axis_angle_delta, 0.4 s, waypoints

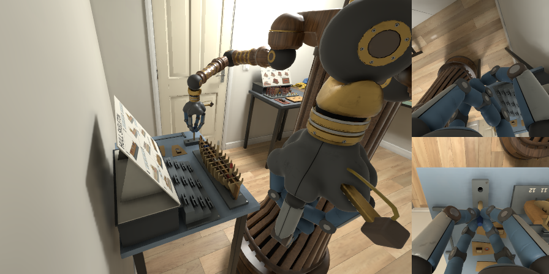R 442 -461 104, 0 0 -100, 70 71 0, 8, tips 0 -14 179, 13 0 180, 0 14 179, -14 0 180. L 581 411 357, -1 0 -100, 94 35 -1, 4, tips 0 16 165, -25 0 113, -1 -7 177, 15 0 151. Base. Camera 812 545 645, -36 -80 -49, -92 39 4

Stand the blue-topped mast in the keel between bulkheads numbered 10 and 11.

right position: 0.1 0.3 2.0; gripper: 0.0; thumb: 0.0 0.9 -0.5; index: -1.4 0.0 -0.8; middle: 0.0 -1.3 -0.7; ring: 1.3 0.0 -0.8
left position: 0.0 0.0 0.0; gripper: 0.4; thumb: 0.0 0.0 0.2; index: -0.1 0.0 0.1; middle: 0.0 -0.1 -0.1; ring: 0.2 0.0 -0.2
base: 0.0 0.0 0.0
